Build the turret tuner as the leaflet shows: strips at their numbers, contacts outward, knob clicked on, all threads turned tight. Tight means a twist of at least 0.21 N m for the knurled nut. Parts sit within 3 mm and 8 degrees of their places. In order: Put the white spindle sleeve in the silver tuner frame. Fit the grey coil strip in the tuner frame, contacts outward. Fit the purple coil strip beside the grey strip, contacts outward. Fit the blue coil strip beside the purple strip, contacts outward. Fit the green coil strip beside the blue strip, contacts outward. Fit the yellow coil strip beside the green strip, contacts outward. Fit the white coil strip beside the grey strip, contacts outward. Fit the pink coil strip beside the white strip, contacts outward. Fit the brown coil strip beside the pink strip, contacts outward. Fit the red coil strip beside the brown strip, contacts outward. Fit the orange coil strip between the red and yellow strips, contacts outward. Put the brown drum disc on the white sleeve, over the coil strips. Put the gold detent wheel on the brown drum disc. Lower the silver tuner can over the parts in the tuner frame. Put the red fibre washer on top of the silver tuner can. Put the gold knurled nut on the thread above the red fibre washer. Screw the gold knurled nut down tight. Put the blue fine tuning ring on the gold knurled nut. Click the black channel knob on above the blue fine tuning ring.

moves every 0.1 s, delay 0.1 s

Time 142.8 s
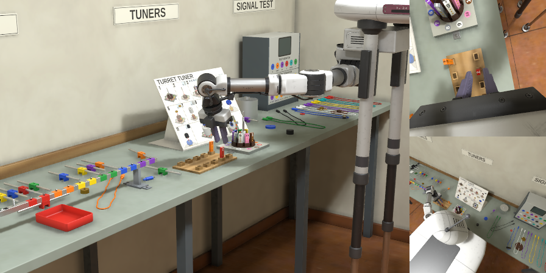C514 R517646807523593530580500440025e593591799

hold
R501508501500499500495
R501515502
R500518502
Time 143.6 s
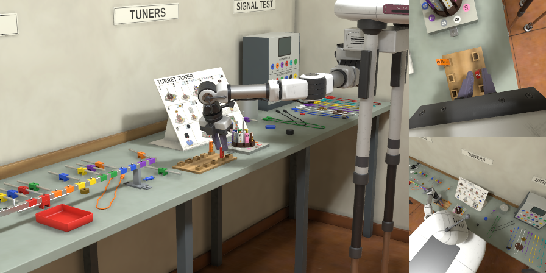C514 R517653808522593530581500441020e594595799

R500499500500500500487
hold
hold
hold
R500500500500499500497
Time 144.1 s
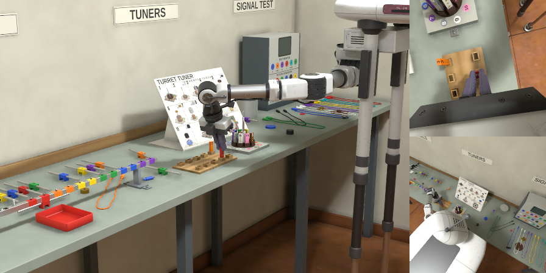C514 R517653808522593530581500441008e594595799

hold
R500500500500500500500
hold
hold
R500486500
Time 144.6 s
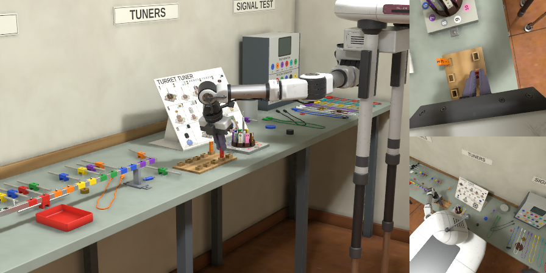C514 R517653808522593530581500441008e594595799

R502471503500499500500
R508462513500495500500
R516463526500491500500
R524470539500487500500
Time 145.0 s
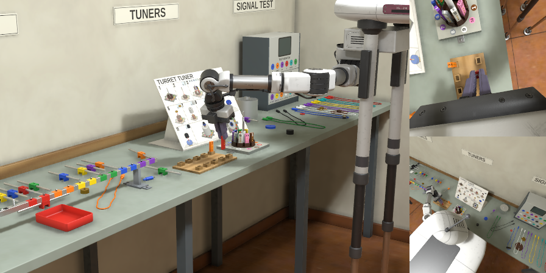C514 R519641812520593531584500445008e596590798

R530478548500484500500
R532482552501482499500
R532482553501482499500
R532484553501482499500
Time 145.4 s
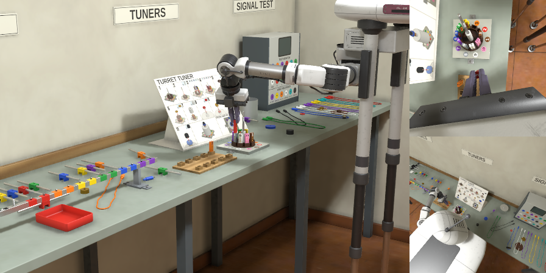C514 R531631831513593535594500466008e609586790

R532487553501482500500
R530501550501483500500e521492495
R526516544501485500500e516504495
R517532529501489499500e507530495
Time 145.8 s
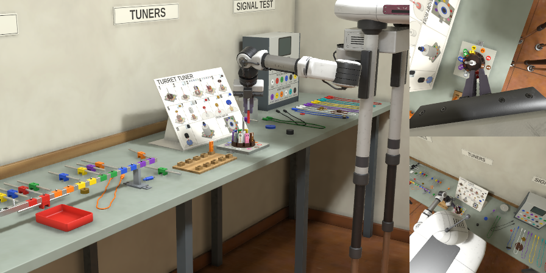C514 R544629852503593536600500490008e620581787

R509539515501494499500e502544496
R503536506
R501527502e501528500
R500514500e501518500
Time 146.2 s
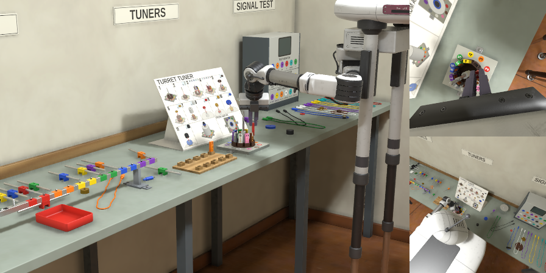C514 R548643858501593537600500498008e622594786

R500505500e502506499
hold
hold
hold
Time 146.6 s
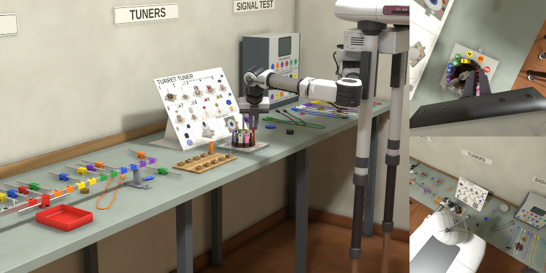C514 R548646858501593537600500498008e622598786

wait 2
R499501501
hold
R499503501
R500504500
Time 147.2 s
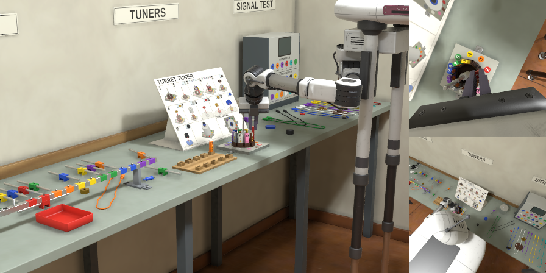C514 R548646859501593537600500498008e621598786

R500505500
R500505500
R500505500
R500505500
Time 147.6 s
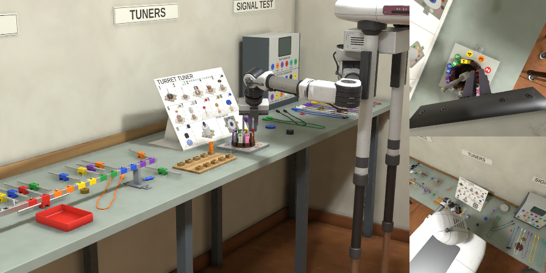C514 R548648859501593537600500498008e621599786

R500505500
R500505500
R500504500
hold
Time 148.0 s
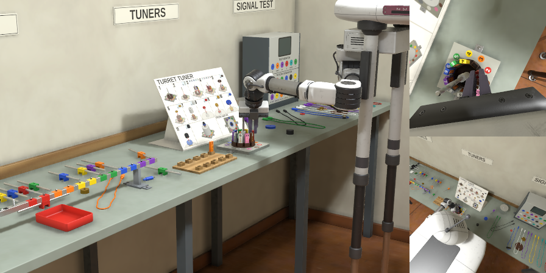C514 R548650859501593537600500498008e621600786

hold
hold
R500500500500500500509
hold
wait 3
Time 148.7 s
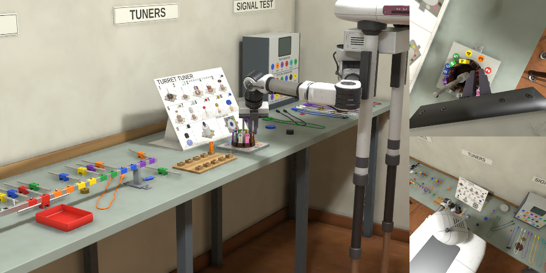C514 R548650859501593537600500498013e621600786

hold
hold
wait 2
R500486500
R500470500
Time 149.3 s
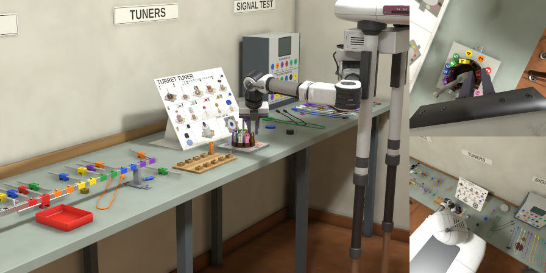C514 R548650859501593537600499498017e621600786

R499455499
R495447497500502500500
R487445491500506500500
R479450484500510500503
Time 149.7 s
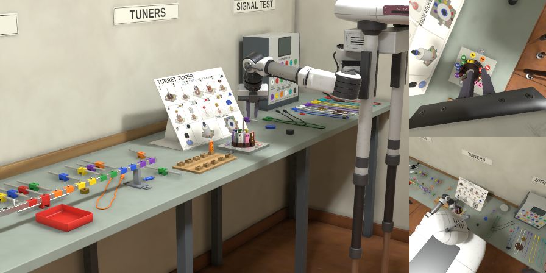C514 R546630858502593537600500496017e620592786

R468462476501514500500
R459476470501518500505
R454491466500520500500
R453504465499521500500e460486522
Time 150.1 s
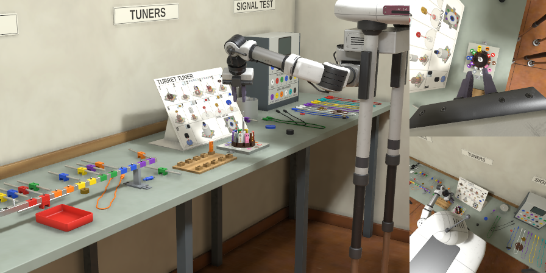C514 R532616847510592537597500474022e609585791

R455515466500520500500e461487524
R459523468500518501503e465490524
R466535473499515501500e468502522
R473543479499512501500
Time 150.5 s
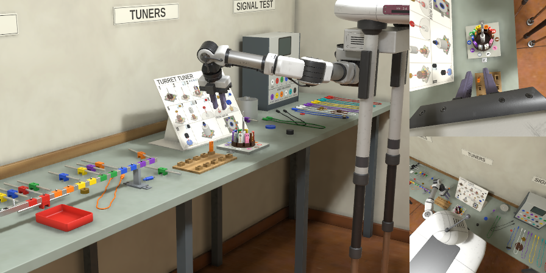C514 R514622834520592533586500449025e592581801

R482548486499508501500
R490547492499504501500
R496538496
R499527498
